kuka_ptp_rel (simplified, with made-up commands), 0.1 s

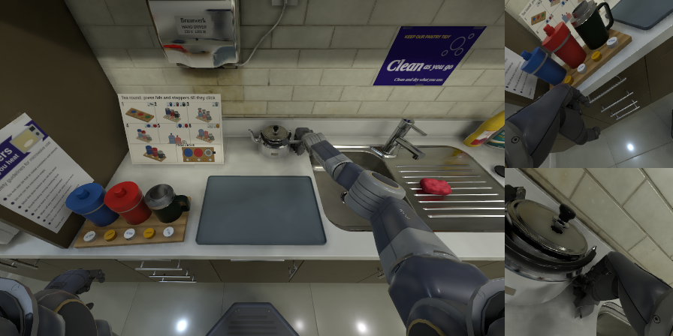R joints 9 66 -75 14 49 -14 23, 807 -214 35, 34 -1 -94, 94 -1 34, 0, tips 15 39 125, 22 51 126, 4 50 127, -13 47 122, -28 49 109. L joints 34 -5 53 114 43 -103 -73, 199 432 33, 0 0 -100, -100 0 0, 29, tips 15 -16 124, 15 -77 125, 6 -43 74, -10 -40 66, -22 -39 59. Torso joints 692. Base. Head 0 49. Camera 112 0 651, 66 0 -75, 0 -100 0

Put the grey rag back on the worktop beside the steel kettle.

R: SET_thumb({thumb_x -4.0, thumb_y -36.0, thumb_z 13.0})
R: SET_index({index_x 2.0, index_y 28.0, index_z 7.0})
R: SET_middle({middle_x -1.0, middle_y 24.0, middle_z 4.0})
R: SET_ring({ring_x -1.0, ring_y 14.0, ring_z 0.0})
R: SET_little({little_x 1.0, little_y 14.1, little_z 1.0})
